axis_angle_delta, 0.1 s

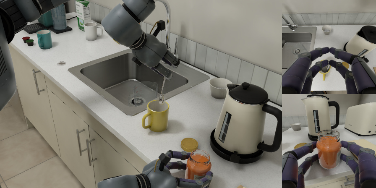R 710 -65 45, 81 55 -23, 56 -83 0, 63, tips 22 -41 176, 22 41 176, -22 41 176, -22 -41 175. L 615 176 255, 50 49 -71, 69 -73 -2, 0, tips 22 9 175, 22 -7 175, -22 -9 175, -22 9 175. Camera 605 -675 691, -8 84 -53, 100 9 0

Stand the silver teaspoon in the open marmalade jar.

right position: 0.0 0.0 -0.1; rotation: 0.74 0.66 0.08 0.1; gripper: 4.8; thumb: 0.0 1.8 -0.4; index: 0.0 -2.7 -0.7; middle: 0.0 -2.7 -0.7; ring: 0.0 2.5 -0.6
left position: 1.6 -3.2 1.1; rotation: -0.18 -0.45 -0.87 2.3; thumb: 0.0 -0.1 -0.1; index: 0.0 0.3 -0.2; middle: 0.0 0.4 -0.2; ring: 0.0 -0.4 -0.2
